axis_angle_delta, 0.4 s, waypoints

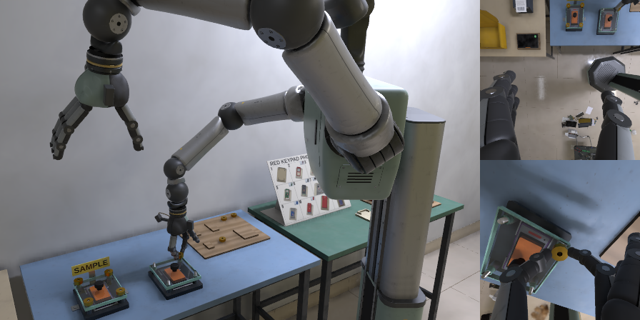R 526 -289 846, 0 0 -100, -39 -92 1, 22, tips 0 -21 144, 23 98 133, 0 18 146, -23 95 135. L 592 258 1387, 20 -17 -97, -87 -49 -9, 126, tips 0 76 145, 23 -74 147, 0 -74 147, -23 -74 147. Base. Camera 337 1012 1588, -2 -96 -29, -100 1 1

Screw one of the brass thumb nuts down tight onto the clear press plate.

right position: 0.0 0.0 0.1; rotation: 0.00 -0.01 -1.00 55.7; gripper: 0.7; thumb: 0.0 0.9 -0.3; index: 0.0 -0.9 0.7; middle: 0.0 -1.2 -0.4; ring: 0.0 -1.1 0.7
left position: -0.1 -0.1 0.0; rotation: 0.02 -1.00 0.02 0.1
base: 0.0 0.0 0.0
